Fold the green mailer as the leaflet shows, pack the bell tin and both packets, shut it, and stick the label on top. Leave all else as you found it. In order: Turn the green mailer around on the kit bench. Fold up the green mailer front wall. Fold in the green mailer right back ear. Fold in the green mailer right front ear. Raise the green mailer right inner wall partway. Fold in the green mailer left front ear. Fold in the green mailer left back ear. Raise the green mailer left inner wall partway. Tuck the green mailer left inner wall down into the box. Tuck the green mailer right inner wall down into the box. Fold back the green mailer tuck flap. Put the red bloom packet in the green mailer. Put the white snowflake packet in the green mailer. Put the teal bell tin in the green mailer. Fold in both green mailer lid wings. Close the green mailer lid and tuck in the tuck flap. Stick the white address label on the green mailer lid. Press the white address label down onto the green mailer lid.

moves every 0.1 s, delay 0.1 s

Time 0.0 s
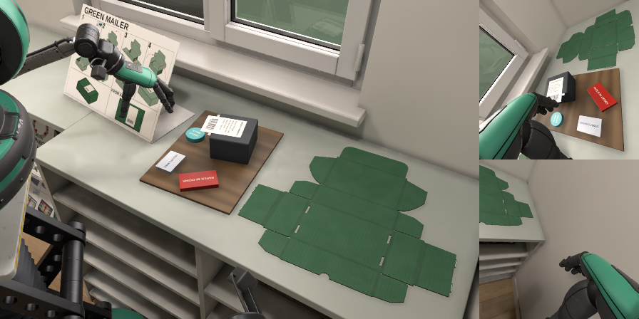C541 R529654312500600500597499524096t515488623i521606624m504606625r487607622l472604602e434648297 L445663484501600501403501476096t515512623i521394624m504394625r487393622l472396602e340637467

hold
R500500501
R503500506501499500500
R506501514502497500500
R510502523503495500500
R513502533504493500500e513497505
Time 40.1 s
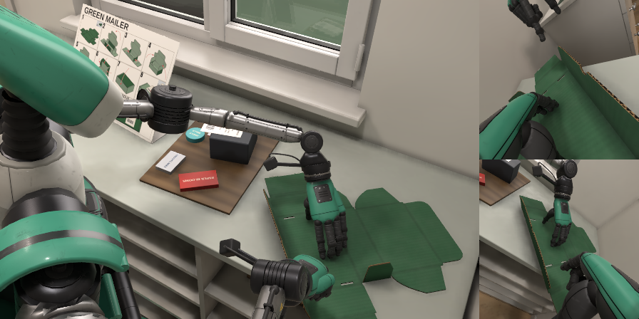C541 R528681364500600500559500581069t515488623i515601625m506543574r490540566l479539560e482626266 L549704420509600499480503598096t515512623i521394624m504394625r487393622l472396602e463647463

R493512500501506500500i500488500
R494512500501505500500t500511500i500489500
R495513500501505500500t500502500i500499500
R497513500501504499500t501511500i501491500m500500499r500500499l500500499
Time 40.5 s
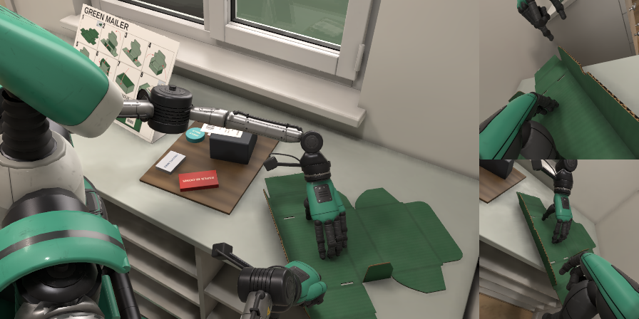C541 R525686364501600501565499576043t515507624i515587625m506543574r490540566l479539560e481626265 L549704420509600499480502598096t515512623i521394624m504394625r487393622l472396602e463647463

R499512501501502498500t500502500i500498500m500501500r500499500
R501512501502501498500t500505500i500496500m500500501r500499500
R502512501502501498500t500505500i500494500m500500501r500500501
R503512500502501498500t501518498i501481498m500500497r500501498l500500498 Lt502496500
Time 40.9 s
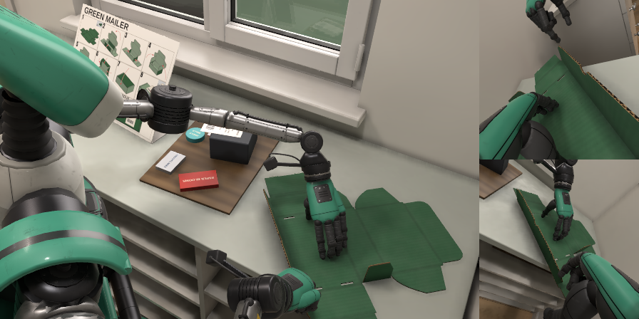C541 R524691364503600504568495573036t515512624i515583626m506544575r490540566l479539559e480627265 L549704420509600499480502598096t515512623i521394624m504394625r487393622l472396602e463647463

R503512501502500498500t500499500i500499500m500500499r500501500l500500501
R504512500502500498500t500496500l500500501
R504512501503500498500m500500502r500500501 Lt502496501
R504512501503500498500i500503500
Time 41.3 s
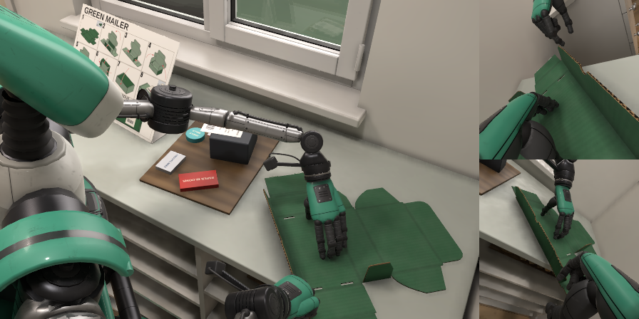C541 R525695364506600506568491573029t515516624i515577626m506544573r490540566l479539559e480627265 L549704420509600499481502598096t515512622i521394624m504393625r487393622l472396602e463647463

R504512500502500498500
R506511501502501498500
R514504503501503499500
R524497506500505500500
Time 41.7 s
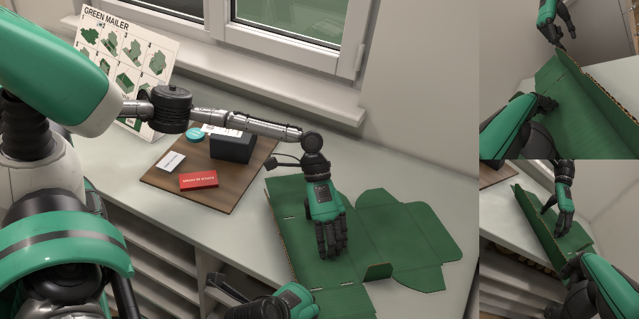C541 R527700364509599510568486572033t515514624i515580626m506544574r490540566l478539560e481629266 L549704420509600499481503598096t515513622i521394624m504394625r487393622l472396602e463647463

R528496510500504500500i499502499
R526498513 Lm502509503
R523499517e520506514
R519500520i500502500e522504517
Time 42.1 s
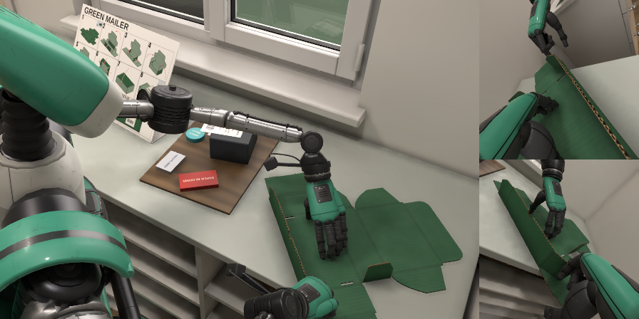C541 R536699368510599510571486569033t515513624i515579625m506544574r490540566l478539560e487631269 L549704420509600499481503598096t515513622i521394624m504394625r487393622l472396602e463647463

R513499525499500501500i500502501
R506499527497500503500
R498498527496501504500
R492497525496500505500 Lm502509502
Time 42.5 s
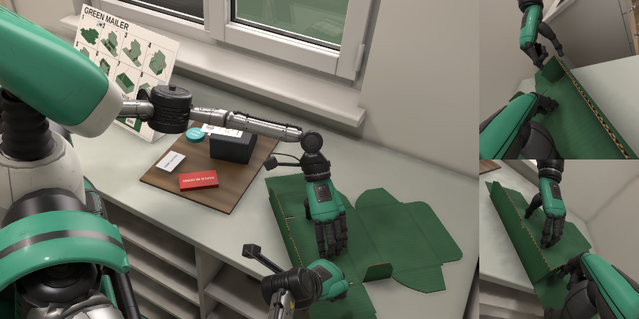C541 R541698379507600507572490569034t515513624i515581626m506544574r490540566l478539560e499634280 L549704420509600499481503598096t515512622i521394624m504394626r487393622l472396602e463647463

R486497521495500505500
R482498517495500505500
R480500512497500503500
R481502508i501500500
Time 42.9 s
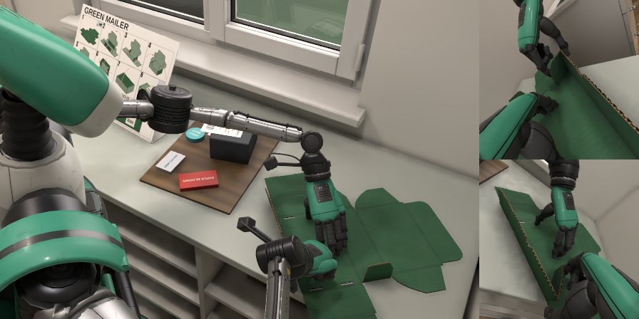C541 R535697386501600501572499569034t515513624i515581626m506544574r490540566l478539560e503635285 L549704420509600499481503598096t515512622i521394624m504394626r487393622l472396602e463647463

R481504504 Lm502509501
R483505501i501499500 Lt501496501
R490504500 Lm501509501
R499502500
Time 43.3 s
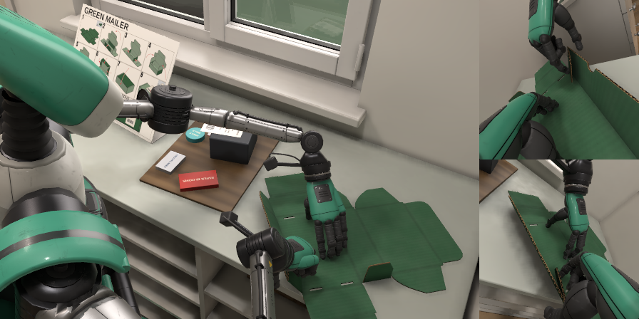C541 R527698388500600500572499569034t515513624i515582626m506544574r490540566l478539560e504636286 L549704420509600499481502598096t515513622i521394624m504394625r487393622l472396602e463647463

R511500503500504501500i500498499 Lt501495501
R521499507500508500500i500497499
R527499510500509500500
R528499510500509500500e511499516 Lm502509503
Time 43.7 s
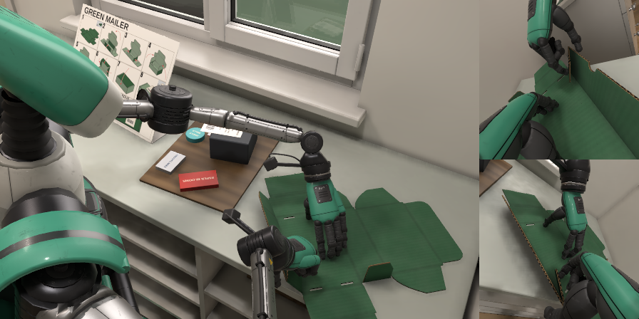C541 R530698389500600500576500565033t515513624i515580625m506544574r490540566l478539560e505637288 L549704420508600499481502598096t515513622i521394624m504394625r487393622l472396602e463647462

R525498508500507500500
R520497507500505500500i500501501
R512492504500501500500
R503486501500497500500 Lt502496501
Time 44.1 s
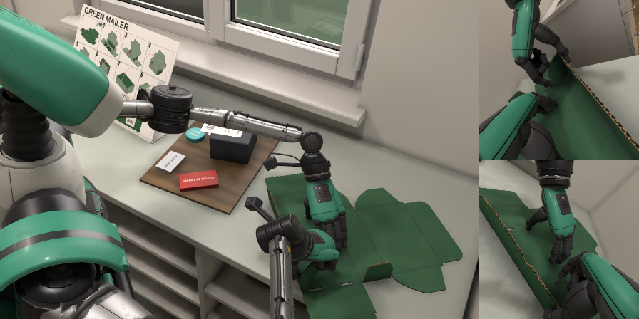C541 R540697393500600500583500556036t515511624i515580625m506544574r490540566l478539560e509636294 L549704420509600499481502598096t515512622i521394624m504393625r487393622l472396602e463647463

R498476497500492500500t500504501
R495470496500489500500
R497479497500492500500t499503501
R499493499t499501500
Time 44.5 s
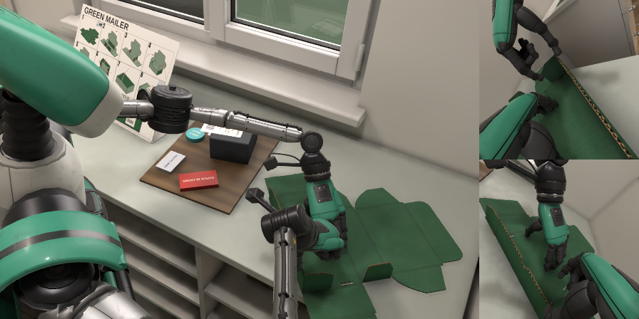C541 R539686392501600501576499566033t516514625i515580626m506544574r490540566l478539560e507632290 L549704420509600499481503598096t515512622i521394624m504393625r487393622l472396602e463647463

R501501500499499501500t500499500
Rt500499499
hold
hold
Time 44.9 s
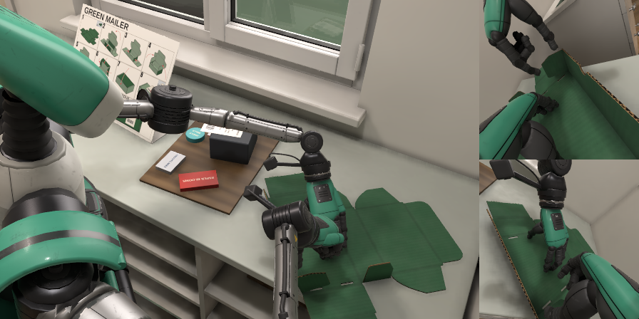C541 R538685391500600500574500567033t515514625i515580626m506544574r490540566l478539560e507632290 L549704420509600499481503598096t515513622i521394624m504394625r487393622l472396602e463647463

hold
hold
Lm502509502
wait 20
Lm502509501
hold
hold
hold
Lm502509502
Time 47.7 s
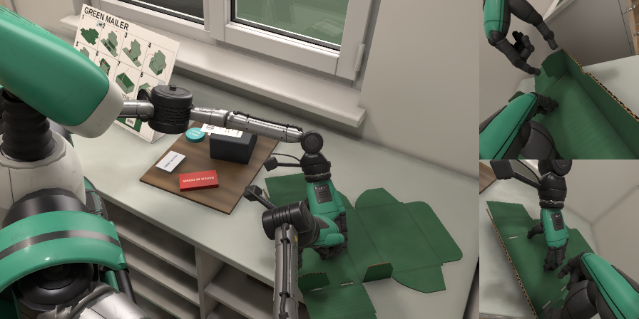C541 R538685391500600500574500567033t515514624i515580626m506544574r490540566l478539560e507632290 L549704420509600499481502598096t515512622i521394624m504394625r487393622l472396602e463647463

hold
hold
Lm502509503
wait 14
Lt502496500
hold
Lt503496501
hold
hold
hold
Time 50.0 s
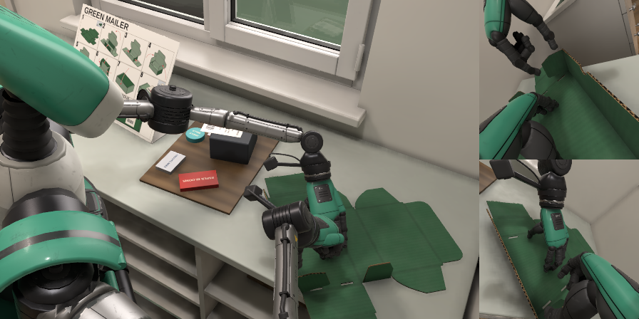C541 R538685391500600500574500567033t515514624i515580626m506544574r490540566l478539560e507632290 L549704420509600499481503598096t515513622i521394624m504394625r487393622l472396602e463647463

hold
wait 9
Re499509501
Re497518500
Re496522500
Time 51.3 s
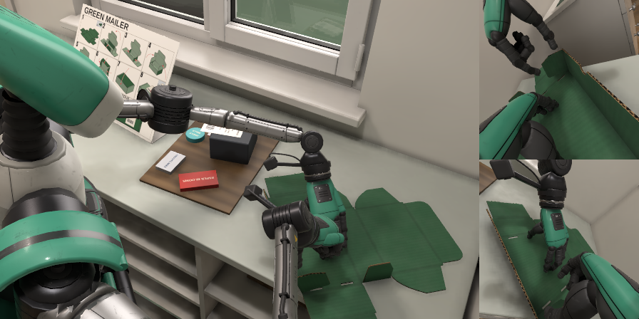C541 R538685391500600500574500567033t515514624i515580626m506544574r490540566l478539560e507634290 L549704420509600499481503598096t515513622i521394624m504394625r487393622l472396602e463647463

Re496522501
Re495524501 Lt503496501
Re495524503
Re494525504
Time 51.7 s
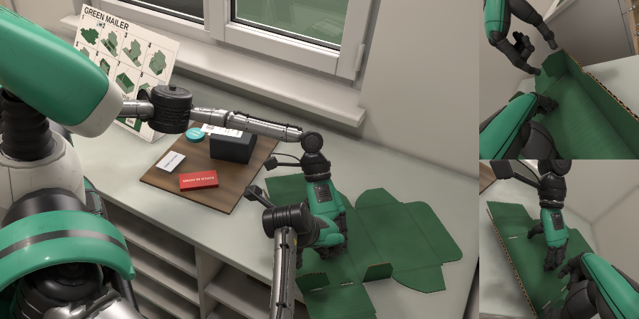C541 R538685391500600500574500567033t515514624i515580626m506544574r490540566l478539560e505646291 L549704420509600499481503598096t516513622i521394624m504394625r487393622l472396602e463647463

Re493526505
Re492527507
Re491528509
Re490529511 Lm501508502
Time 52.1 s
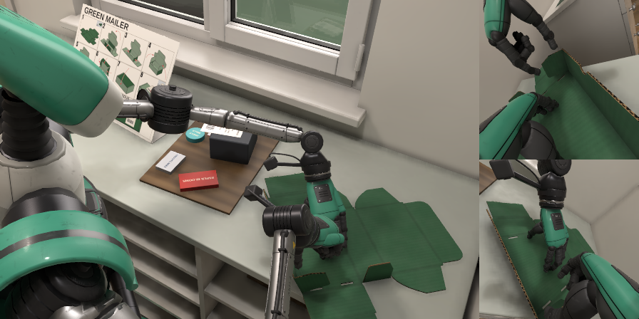C541 R538685391500600500574500567033t515514624i515580626m506544574r490540566l478539560e502654293 L549704420509600499481503598096t516513622i521394624m504394625r487393622l472396602e463647462

Re489530513
R502502495501498499500e485528506
R505502479504491497500e476512479
R508502464508484495500e470489452
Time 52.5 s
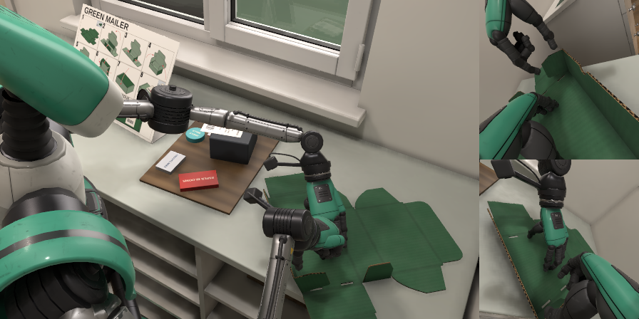C541 R539686388502600503571497571033t515514624i515580626m506544574r490540566l478539560e494667293 L549704420508600499481503598096t515512622i521394624m504393625r487393622l472396602e463647463

R509501458510480493500
R508502459510480493500
R508502461510481493500
R510505463510481494500e472478473
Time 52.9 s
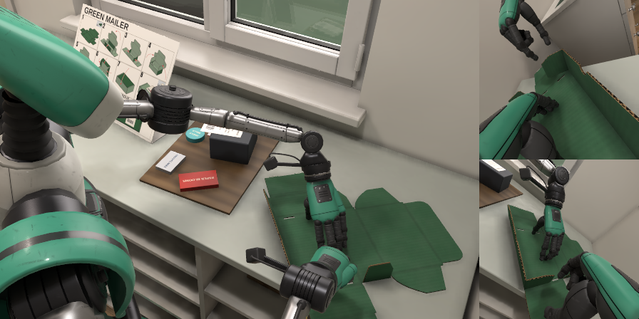C541 R542686373509598517550481585033t515514624i515580626m506544574r490540566l478539560e484656275 L549704420509600499481503598096t515513622i521394624m504394625r487393622l472396602e463647463

R514514462512482495500e469519493
R516524460515484496500e469543507
R516529460515484496500e478545516
R514532466514485496500e491538521
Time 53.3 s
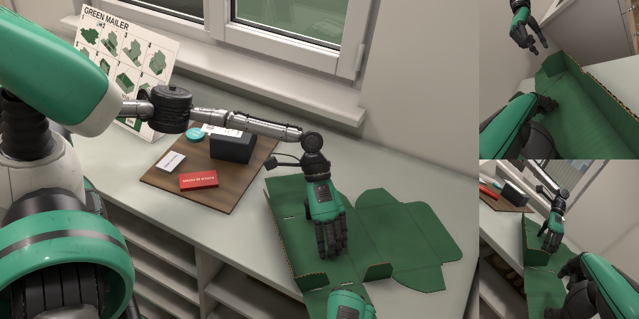C541 R548692357511592538526461588033t515514624i515580626m506544574r490540566l478539560e471658270 L549704420509600499481502598096t515512622i521394624m504393625r487393622l472396602e463647462

R508536484510490498500
R502536502504495500500
R498524515
R497509519
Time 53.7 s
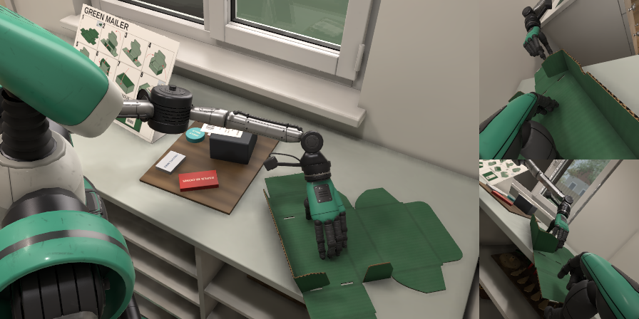C541 R550705352508586550514450585033t515514624i515580626m506544574r490540566l478539560e469671277 L549704420509600499481503598096t515512622i521394624m504394625r487393622l472396602e463647463

R498495514
R500488506 Lm502509501
R501482502
R501480503500499501500
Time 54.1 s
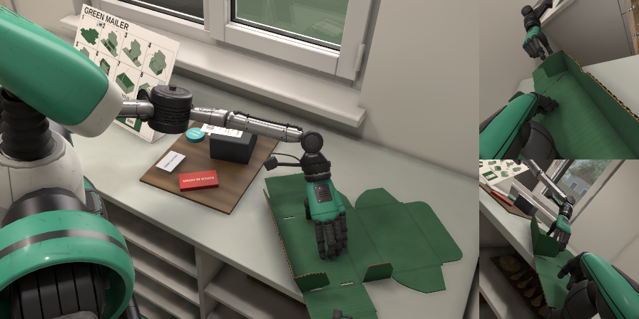C541 R549702356508587549514450586034t515513624i515580626m506544574r490540566l478539560e469672278 L549704420509600499481502598096t515513622i521394624m504394625r487393622l472396602e463647462

R502478505500495500500
R503476509500491500500e519491502
R503472516500489500500e525490505 Lm502508503
R502468523500489501500
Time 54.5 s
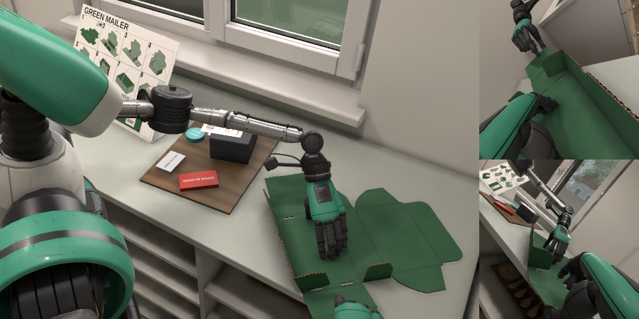C541 R549690360503587550504450587034t515512624i515580626m506544574r490540566l478539560e477667278 L549704420508600500481502598096t515513622i521394624m504394625r487393622l472396602e463647462

R500465532500489501500
R498465539500489500500
R496472545501489500500
R496481543501490500500t499502501
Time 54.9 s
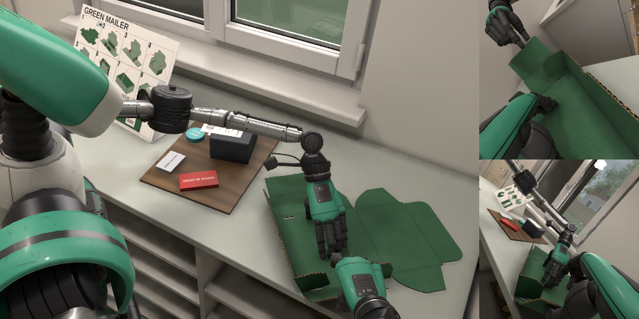C541 R548677373496587549491451587035t515512624i515580626m506544574r490540566l478539560e486666284 L549704420509600499481502598096t515512622i521394624m504394625r487393622l472396602e463647463

R499491527500494500500t499503501 Lm501509502
R501498510
Rt499503500
Rt499502499
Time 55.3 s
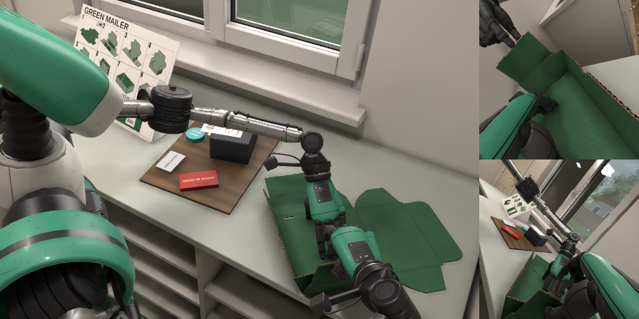C541 R546674383492587549485451586033t515513625i515580626m506544574r490540566l478539560e493667292 L549704420509600499481502598096t515512622i521394624m504394625r487393622l472396602e463647463

hold
hold
hold
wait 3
Rt499501500e502494495
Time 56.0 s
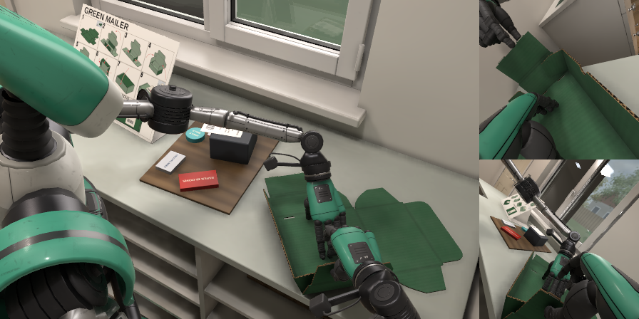C541 R546674383492587549485450585033t515514624i515580626m506544574r490540566l478539560e493667292 L549704420509600499481502598096t515512622i521394624m504394625r487393622l472396602e463647463

Re504484489
Re505478486
Re505476486
Rt500501500e505477488 Lm502508502
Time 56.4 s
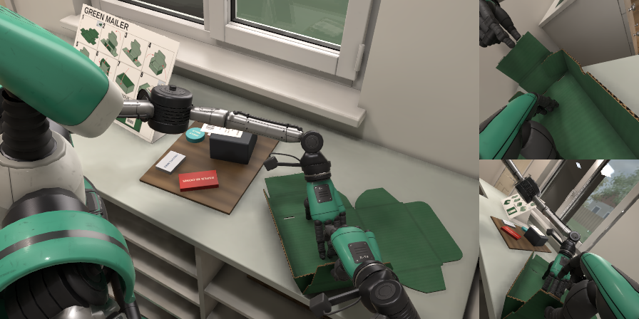C541 R546674383492587549485451586033t514513624i515580626m506544574r490540566l478539560e495661288 L549704420509600499481502598096t515513622i521394624m504394625r487393622l472396602e463647463

Re504480491
hold
hold
hold
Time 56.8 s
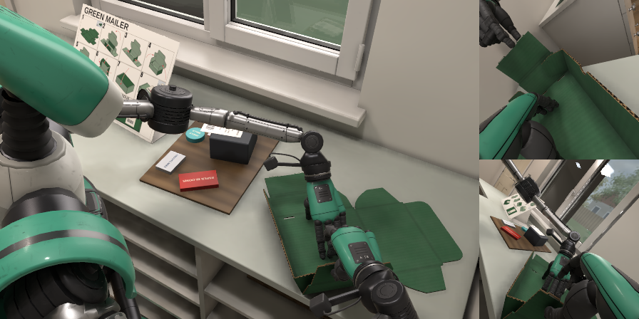C541 R546674383492587549485451586033t515513624i515580626m506544574r490540566l478539560e496653284 L549704420509600499481502598096t516512622i521394624m504394625r487393622l472396602e463647462

hold
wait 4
R505495489498498500500t501501500
R508488478494496500500
R507480483490497499500 L498508503
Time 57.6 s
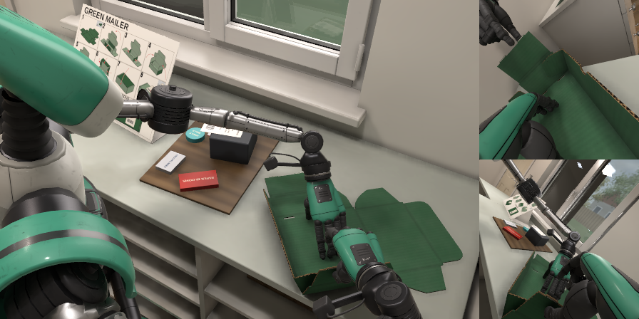C541 R547672379491588547483452586033t515513624i515580626m506544574r490540566l478539560e496653284 L549704420509600499481502598096t516512622i521394624m504394625r487393622l472396602e463647462

R503477496487499498500 L497500503
R499484514485500497500 L498479503e499487509
R496494526484500496500t500499500 L498458504501498501500t501499500e499477514
R498503523485500497500 L494451510500494501500t498502500m499497499
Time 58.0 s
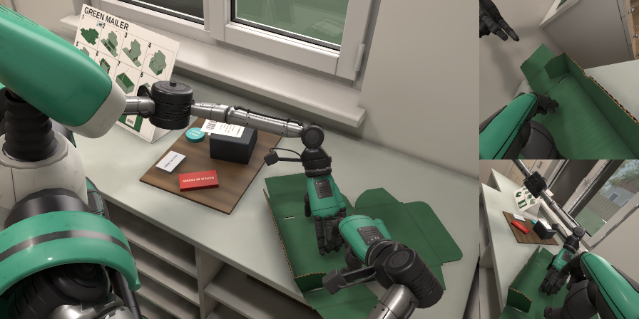C541 R548666380493596529480470593033t515514624i515580626m506544574r490540566l478539560e501648286 L548698421507600500480501598096t518509623i521394624m506401627r487393622l472396602e463645464

R503509512487500497500 L489460518500489502500t497503500m498493498
R507513507488500497500 L486474523500485502500
R508512505488500497500 L485486525499483502500m499496499
R505508503 L485493527499483502500
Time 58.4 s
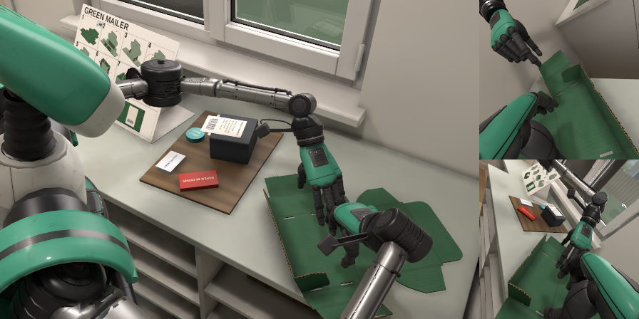C541 R550670384498600507479493598033t515513624i515580626m506544574r490540566l478539560e508647297 L543683430505600501461501592096t515512623i521394624m504394625r487393622l472396602e455638479

R501503502497500499500 L484494527499483502500e475493526
R499500500 L484493526499483502500
L484493526499483502500
L484495526499484503500
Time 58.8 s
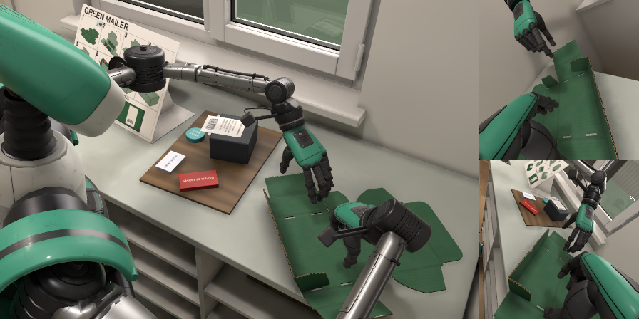C541 R551670385499600505479495598033t515513624i515580626m506544574r490540566l478539560e508646298 L537680440503600501441501581096t515512623i521394624m504394625r487393622l472396602e446635487

L486495525499485503500
L491497516500490501500
hold
hold
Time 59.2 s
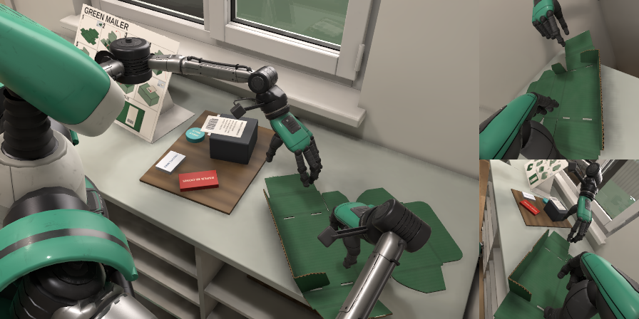C541 R551671385499600505479495598033t515513624i515580626m506544574r490540566l478539560e508646298 L532679448501600500427500569096t515512623i521394624m504394625r487393622l472396602e437634494

hold
L500500500
hold
R499500500
R498499500
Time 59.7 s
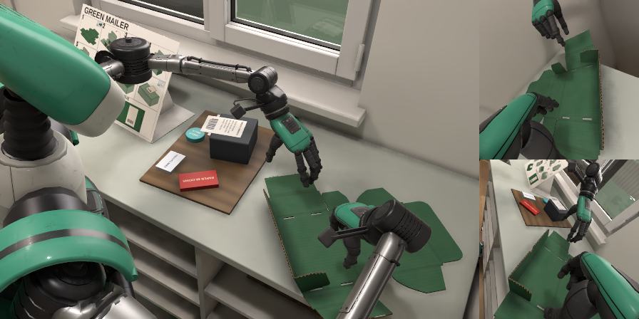C541 R551671385499600505479495598033t515513624i515580626m506544574r490540566l478539560e508646298 L532679448501600500428500569096t515512623i521394624m504394625r487393622l472396602e437634494

hold
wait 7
Ri500501500
Rt500495501i501507501m500500510r500499504
Rt500486501i503515501m499511531r500499521l502496511
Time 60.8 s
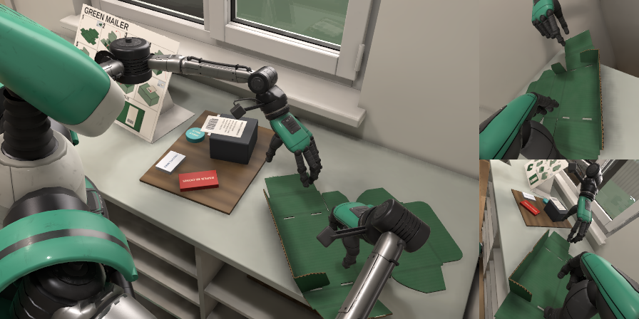C541 R550670385499600505479495598035t515512625i515582626m506543577r490540567l478539560e508646298 L532679448500600500428500569096t515512623i521394624m504394625r487393622l472396602e437634494

Rt500479499i505521499m498540547r497522548l500507536
Rt500480498m498553540r497551551l495538547
Ri503511498m499547519r496563533l491566530
Rm500527503r500547508l493552510
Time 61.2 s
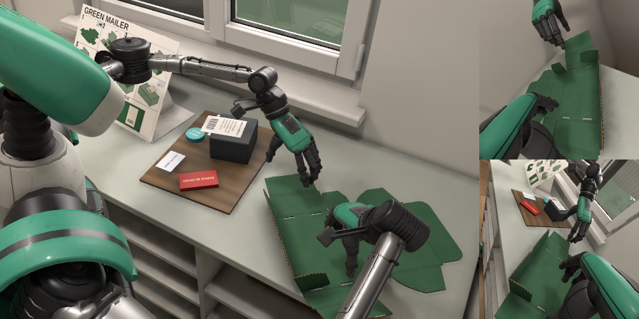C541 R550671385499600505479495598094t515489623i520604625m504593626r487584623l475572609e508646298 L532679448500600500428500569096t515512623i521394624m504394625r487393622l472396602e437634494

Rm500514499r501521499l498529495
Rr501508498l500510495
Rl500506497
hold
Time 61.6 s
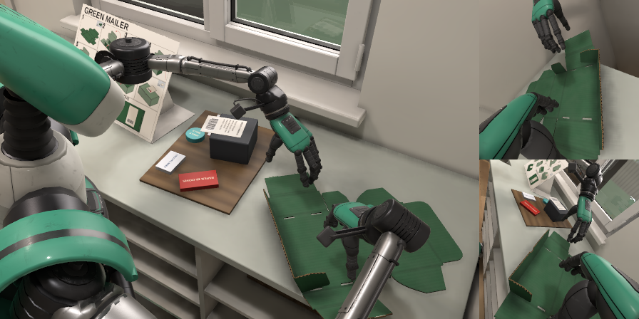C541 R550670385499600505479495598096t515488623i521604625m504606626r487605622l472601604e508646298 L532679448500600500428500569096t515512623i521394624m504394625r487393622l472396602e437634494

hold
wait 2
Lm500501500
Li498500500m500515500r500508501l500501501
Li496500500m501547485r500538496l502520507
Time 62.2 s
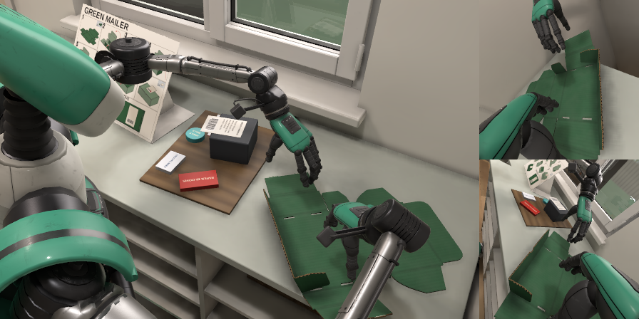C541 R550670385499600505479495598096t515488623i521604625m504606625r487606622l472604602e508646298 L532679448500600500428500569096t515512623i521394624m504397625r488395622l472396602e437634494

Li495500500m501555465r502563471l505552499
Lm502542453r502554450l507563471
Li498500500m501518464r502527451l505542452
Lr501505472
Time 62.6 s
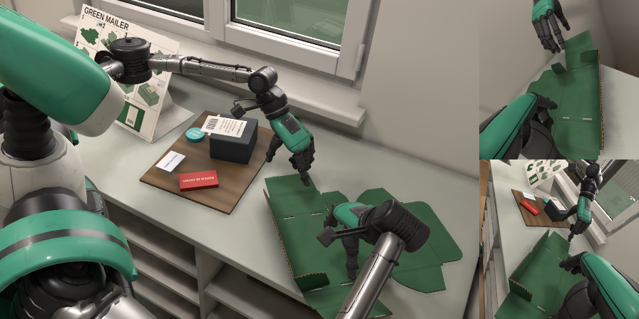C541 R550670385499600505479495598096t515488623i521604625m504606625r487606622l472604602e508646298 L532679448500600500428500569071t515512623i516396624m506455580r490460576l479462579e437634494

Ll500500484
Ll501500498
Lm500500499r500500499l501500498
Ll500499497
hold
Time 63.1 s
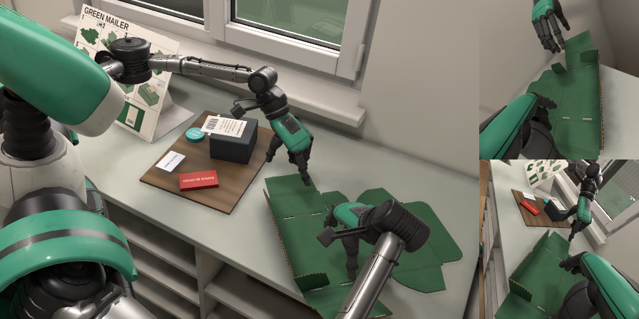C541 R550671385499600505479495598096t515488623i521604625m504606625r487606622l472604602e508646298 L532679448500600500428500569071t515512623i516394624m506456575r490460567l479461562e437634494

Ll500500499
hold
Re500497497
Re501490494
Re501485493
Re501482493
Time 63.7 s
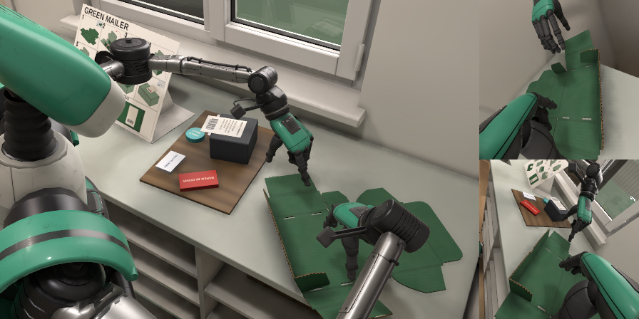C541 R550671385499600504479495598096t515488623i521604625m504606625r487606622l472604602e509645297 L532679448500600500428500569071t515512623i516394624m506456574r490460566l478461560e437634494

Re500481493
Re500482494
Re500484495
hold
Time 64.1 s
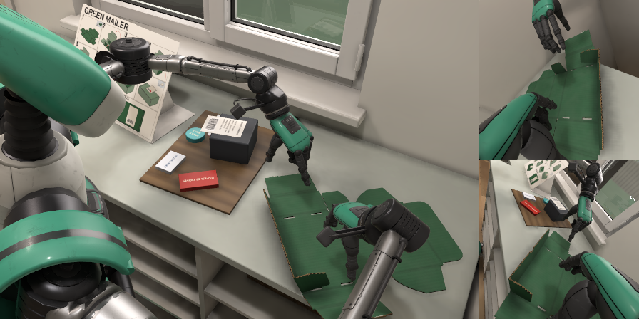C541 R550670385499600504479495598096t515488623i521604625m504606625r487606622l472604602e509637294 L532679448501600500428500569071t515512623i516394624m506456574r490460566l478461560e437634494

hold
hold
hold
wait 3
R499501503 L498500500t500498501
